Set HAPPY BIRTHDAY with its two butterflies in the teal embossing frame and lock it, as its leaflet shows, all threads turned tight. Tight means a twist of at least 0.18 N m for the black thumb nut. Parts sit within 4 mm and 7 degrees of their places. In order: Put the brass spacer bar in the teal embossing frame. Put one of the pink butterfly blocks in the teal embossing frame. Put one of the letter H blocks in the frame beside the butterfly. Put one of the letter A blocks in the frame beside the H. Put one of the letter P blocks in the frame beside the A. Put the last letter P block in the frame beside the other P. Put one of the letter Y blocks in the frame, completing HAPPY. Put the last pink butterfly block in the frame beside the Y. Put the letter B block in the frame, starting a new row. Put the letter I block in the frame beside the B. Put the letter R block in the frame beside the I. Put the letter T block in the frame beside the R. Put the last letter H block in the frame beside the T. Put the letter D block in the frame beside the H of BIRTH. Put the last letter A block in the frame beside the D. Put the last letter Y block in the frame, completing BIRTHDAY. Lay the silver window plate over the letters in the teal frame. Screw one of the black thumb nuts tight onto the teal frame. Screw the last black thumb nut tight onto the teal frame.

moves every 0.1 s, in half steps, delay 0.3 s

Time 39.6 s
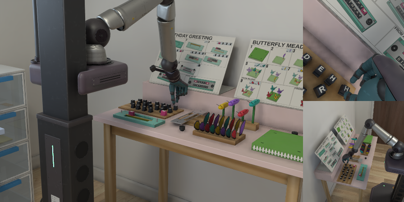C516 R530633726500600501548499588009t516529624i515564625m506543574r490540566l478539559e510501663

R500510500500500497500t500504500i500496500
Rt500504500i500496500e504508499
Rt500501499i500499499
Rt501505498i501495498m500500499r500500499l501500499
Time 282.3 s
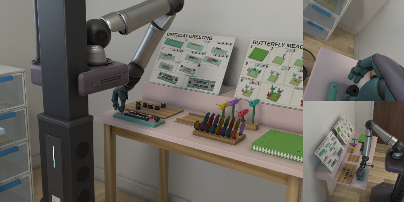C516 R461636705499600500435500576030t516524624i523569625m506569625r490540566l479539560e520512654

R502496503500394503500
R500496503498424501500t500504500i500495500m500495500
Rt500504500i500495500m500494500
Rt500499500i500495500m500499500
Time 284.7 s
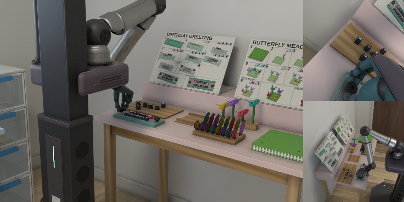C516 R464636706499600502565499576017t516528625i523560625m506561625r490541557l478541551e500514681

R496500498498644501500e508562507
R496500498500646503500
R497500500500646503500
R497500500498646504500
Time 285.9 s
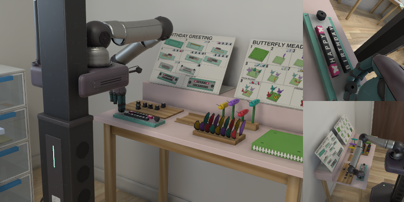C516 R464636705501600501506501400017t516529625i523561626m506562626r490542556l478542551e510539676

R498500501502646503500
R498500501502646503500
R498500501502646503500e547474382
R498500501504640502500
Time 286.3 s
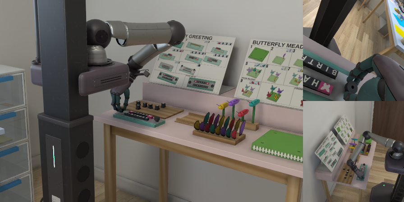C516 R464636705501600500423501436017t516529624i523561625m506562626r490542556l478542551e522541660

R500498503504620502500
R500498503505592504500t502510497i500497499m500495498
R500498503504558502500t501503500i500499500m500498500
Rt500499500i500501500m500501500
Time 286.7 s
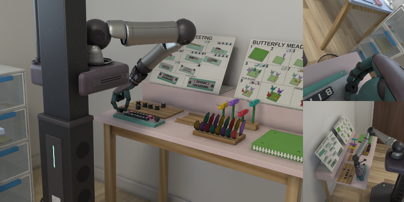C516 R463636705501600499401501513017t515529624i523561625m506563626r490543556l478542551e530537642

Rt500497500i500503500m500503500
Rt501495500i500506500m500506500
Rt501495500i500507500m500505499r500498504l500500503
Rt500498500i500504500r500499504l501498505
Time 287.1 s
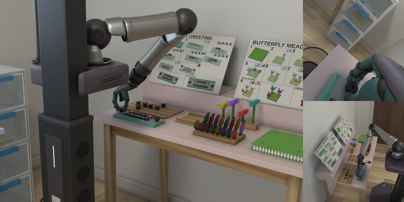C516 R463636705500600500414500552019t514528625i524562625m506564626r490543556l478542551e529527641

Rr501497504l501497506
Rt500501500r500499505
R499500498500486500500m500499500r500499505l500500502
R499500498500466500500r500501503l500500502
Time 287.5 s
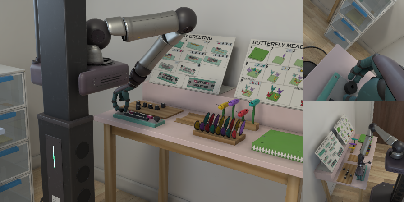C516 R463636705500600500415500553030t515524625i524568625m506569625r490542559l478542553e529527641

R500500500500432500500r500500502
R502498499500398500500r500500501
R502498499500372500500
R499498498500360500500
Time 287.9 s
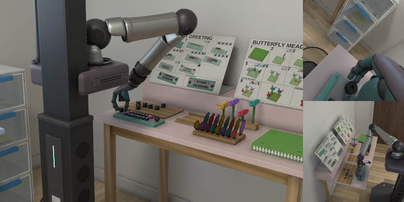C516 R463636705500600501412500547029t515524625i524569625m506569625r490540565l478540558e530530640

R497498500500356500500
R497498500499356498500
R500498500499356498500
R500496500499356498500
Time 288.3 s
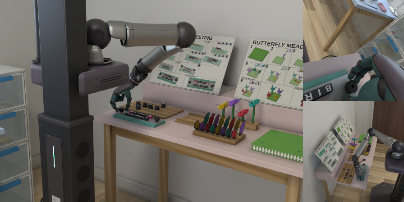C516 R464637705500600501401501484029t515524625i524569625m506569625r490540566l478539559e529542646

R500498500499356498500
R499498498500356497500
R500498500499356496500
R500498500499356496500e433468568
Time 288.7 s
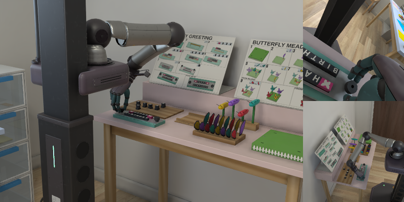C516 R463637705499600502436501423029t515524625i524569625m506569625r490540566l478539559e519543665

R500496500500356497500
R500498500500356497500
R499498498502356496500
R499498498502356496500e467450522
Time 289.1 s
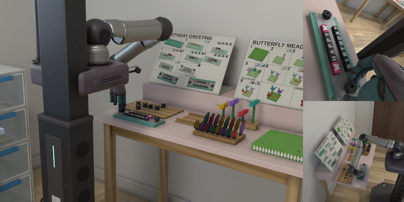C516 R463636705499600501524501403029t515524625i524569625m506569625r490540566l478539559e507538679

R499496498502356499500
R499496498502356499500
R498498497502356499500e492440493
R498498497500358497500
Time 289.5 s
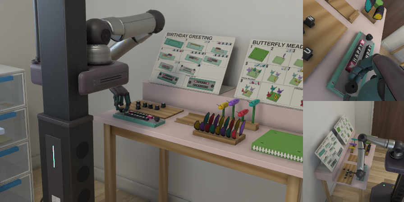C516 R463636706500600501588501452029t515524625i524569625m506569625r490540566l478539559e499531685

R499498496500358497500e514438472
R499496496500358500500
R499498496500358500500
R498496494500358500500e543442435
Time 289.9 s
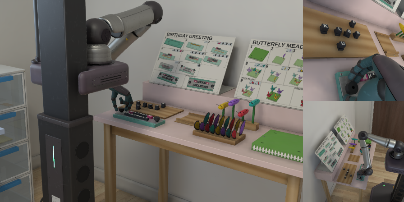C516 R463636706500600501597500522029t515524625i524569625m506569625r490540566l478539559e498521685

R498498494500356500500
R498498494501356502500
R501498492501358502500
R504498492500360500500
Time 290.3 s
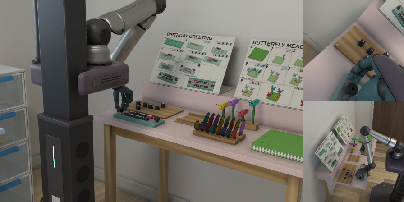C516 R463636706500600500550500587029t515524625i524569625m506569625r490540566l478539559e502511678

R508500491502364499500
R512502493500370497500t499501499e615616356
R518500497500374497500t499502499e594638379
R514496502502370499500e553636438
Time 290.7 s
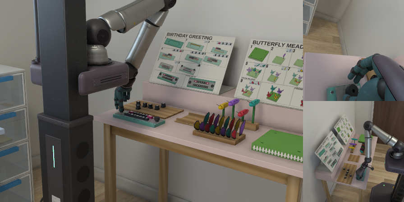C516 R461636706499600501461499592030t515524625i524569625m506569625r490540566l478539559e512507663

R507494502501370502500t500504500i500496500m500496500e521610492
R503496500500388503500
R500496500498416501500i500495500m500495500
R500498500498452501500t500503500i500495500m500496500
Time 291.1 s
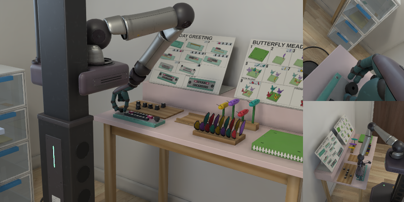C516 R463636705501600501408501540028t515525624i524569625m506569625r490540566l478539559e528525645

Rt500498500i500495500m500501500
R500498500498496501500t500501500i500499500m500499500
R499498498498508501500t500506499i499498499m500497499r500500499l501500499
R499498498500530500500t500508498i499497498m500496498r500500497l501500497
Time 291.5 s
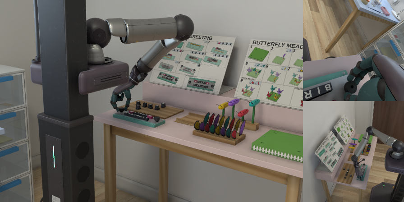C516 R463636705500600502401500489021t515528624i524564625m506564625r490540566l478539559e527535649

R499500498500558500500t500505499i499497499m500497499
R499500498500592500500t500506498r500500497l500500497
R499498498500618500500t501507498i499497499m500497499r500500497
R498498497500630500500t501508498l500501498
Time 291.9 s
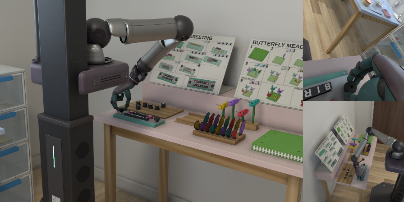C516 R463636705500600501401500486019t516528624i524563625m506563625r490540565l479539559e527535649

R496498498500634503500t502509498i500496499m500496499r500500497l501501498
R494498499501634504500t502510498l501501498e403374618
R497498500502636503500t503512497i500496499m500495498r500501497l500501498
R500498500502640499500t504513497i499498499l500500498e392448629
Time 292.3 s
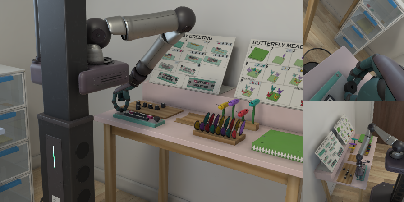C516 R463636705501600500411501546019t514529624i523562625m506563625r490540561l479540555e528524645

R503498500500642497500t506514497l500501498
R502498499498644497500r500501499
R500500497498644497500i500499500l500501499e432538589
R500500497498644497500r499501499
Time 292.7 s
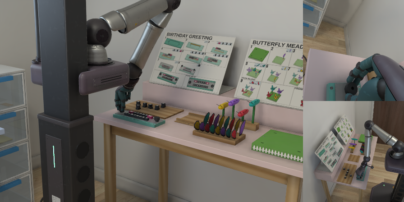C516 R463636706498600501470499595018t512527624i523559624m506562625r490541558l479541552e512507664

R498500497498642497500r499501499
R498500497499642498500e466562551
R496500498497644500500
R496500498498644501500
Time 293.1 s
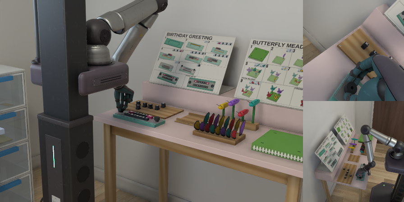C516 R464636706498600501550500586018t515528624i523561625m507562625r490542557l478542551e501511678

R496500498498646501500e504564515
R496500498498644501500
R497500500500646503500
R497500500500644503500
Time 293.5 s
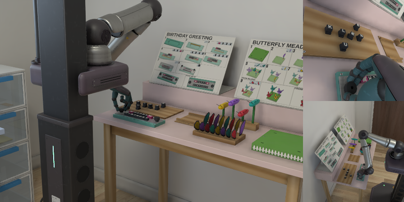C516 R464636705500600501598500522018t515528624i523561625m507562625r490542556l478542551e496521686

R497500500500646503500e539554476
R497500500500646503500
R498500501501646504500
R498500501501646504500
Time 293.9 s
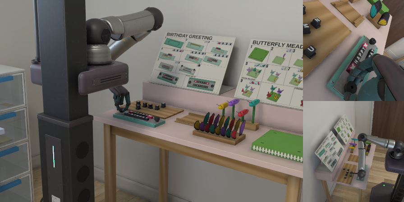C516 R464636705501600501587500452018t516529624i524561625m507563625r490542556l478542551e499530686

R498500501501644504500
R498500501501646504500
R498500501502646503500e577526402
R500500500502646503500
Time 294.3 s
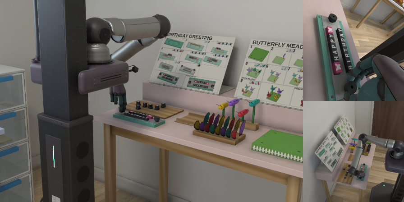C516 R464636705501600501523501403018t516529624i524562625m507563625r490542556l478542551e507537679

R500500500502646503500
R500500500502646503500
R500500500502646503500
R500500500502646503500
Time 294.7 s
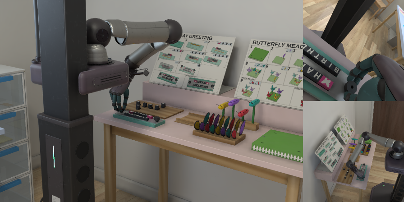C516 R463636705501600500436501423018t516529624i524562625m507563625r490542556l478542551e519541665

R500500500502644503500
R500500500504626502500
R498498501504600502500t502509497m499495498r500501500
R498498501504564502500t501503499i500499499m500498499
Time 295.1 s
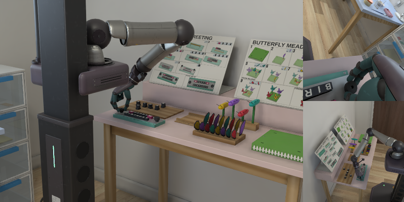C516 R463636705501600500400501496018t515529624i524562625m507563625r490542556l478542551e529538646

Rt500499500i500501500m500501500r500499500
R500498500503514500500t500497500i500503500m501503500r500499500
Rt501496500i500504500m500504500
hold
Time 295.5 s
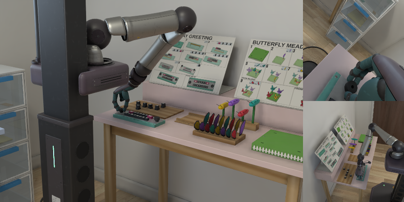C516 R463636705500600500416501555018t515529624i524562625m506564625r490543556l478542551e529525642

R498500501i500503500r500500501l500499501
Rr500498503
Ri500502500r500499506l501498505
Rl500499504
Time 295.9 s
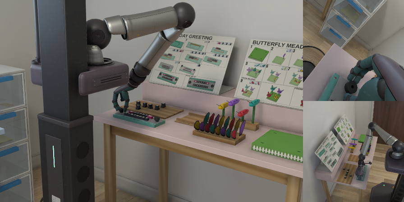C516 R463636705500600500420500560026t515525624i524566625m507568625r490542556l478542551e528522643

R499498498500498500500r500500503l501499506
R499498498500480500500m500501500r500500502
R500498500500456500500t499500500r500500502l501499503
R502500499500420500500r500500502
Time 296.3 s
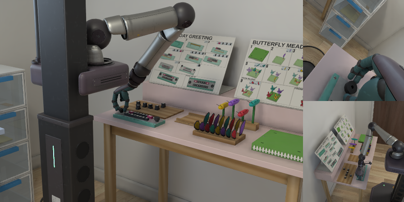C516 R463636705500600501420500560028t516525624i524568625m506568625r490540561l478540554e528522644

R502500499500390500500r500500502l500500501
R502498499500370500500r500500502
R499498498500360500500
R497498500500358500500
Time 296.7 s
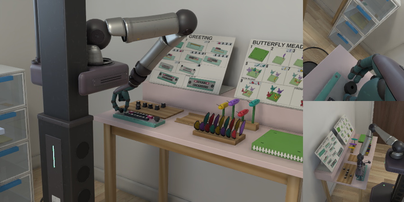C516 R463636705501600500409500541029t515525624i524569625m506569625r490540564l479539559e530531640

R497498500499358498500
R497498500499358498500
R497498500499358498500
R500498500499358498500
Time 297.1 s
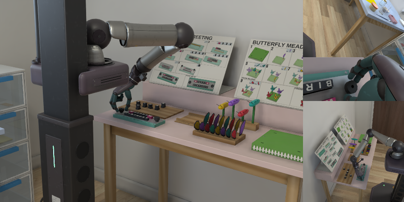C516 R464637705500600502406500467029t515525624i524569625m506569625r490540566l479539560e527543650

R500498500500358497500
R500498500499358496500
R499498498499358496500
R499498498500358497500e438464557
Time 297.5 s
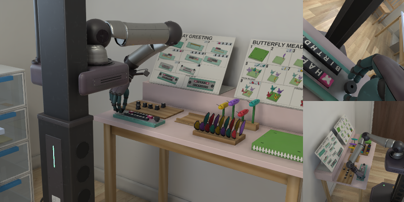C516 R463637705499600501450501413029t515525624i524569625m506569625r490540566l479539560e516542669

R500498500500356497500
R500498500500356497500
R499496498500358497500e464452525
R499498498502358499500
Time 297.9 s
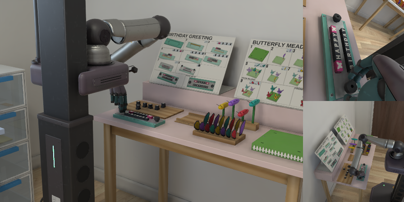C516 R463637705499600501539501408029t515525624i524569625m506569625r490540566l479539560e505537681

R499498498502360499500
R498500497502358499500e492442496
R498498497502360499500
R499498496502358499500
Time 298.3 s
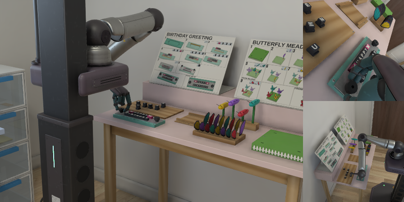C516 R463636706500600500590500456029t515525624i524569625m506569625r490540566l479539560e499529686

R499498496502360499500e519438466
R498498494502358499500
R498498494500360500500e541442442
R498496494500358500500
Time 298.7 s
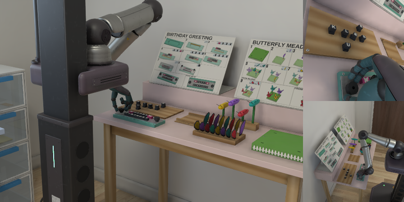C516 R463637706500600501593500536029t515525624i524569625m506569625r490540566l479539560e497519684

R501498494500358500500
R501498492500358500500
R503500490500360500500e593508385
R506500491500364500500
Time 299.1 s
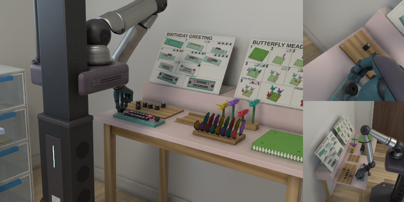C516 R463636706500600501529499596029t515525624i524569625m506569625r490540566l479539560e503509676

R510502493499370498500
R515500496500372497500e605634366
R517498500502372499500e571644409
R511496502501380502500t499500500i500497500m500496500e537622460
